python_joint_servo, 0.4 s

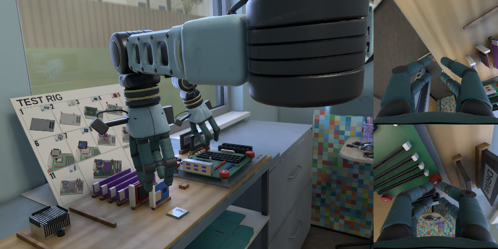R joints 87 1 -106 57 -87 97 -100, 500 -60 68, -16 -33 -93, 91 -42 0, 5, tips 18 -12 130, 19 10 130, -19 14 131, -19 -14 131. L joints 120 99 -120 122 -90 93 -7, 340 400 134, -5 -5 -100, 85 -53 -1, 18, tips 18 17 131, 19 -17 131, -19 -17 131, -19 17 131. Torso joints 679. Base. Camera -5 783 342, 56 -80 -22, -82 -56 -5
right.servo_j([1.525, 0.023, -1.844, 0.997, -1.518, 1.685, -1.740])
right.gripper.move(0.005)
right.move_thumb(0.018, -0.012, 0.130)
right.move_index(0.019, 0.010, 0.130)
right.move_middle(-0.019, 0.014, 0.131)
right.move_ring(-0.019, -0.014, 0.131)
left.servo_j([2.091, 1.726, -2.094, 2.136, -1.575, 1.627, -0.124])
left.gripper.move(0.018)
left.move_thumb(0.018, 0.017, 0.131)
left.move_index(0.019, -0.017, 0.131)
left.move_middle(-0.019, -0.017, 0.131)
left.move_ring(-0.019, 0.017, 0.131)
torso.move(0.679)
base.move(0.000, 0.000, 0.000)

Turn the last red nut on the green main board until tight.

right.servo_j([1.450, 0.124, -1.717, 0.903, -1.297, 1.639, -0.796])
right.gripper.move(0.017)
right.move_thumb(0.019, -0.014, 0.131)
right.move_index(0.019, 0.018, 0.133)
right.move_middle(-0.019, 0.014, 0.132)
right.move_ring(-0.019, -0.013, 0.131)
left.servo_j([2.094, 1.723, -2.091, 2.137, -1.571, 1.633, -0.120])
left.move_thumb(0.019, 0.016, 0.131)
left.move_index(0.019, -0.018, 0.132)
torso.move(0.677)
base.move(0.000, 0.000, 0.001)
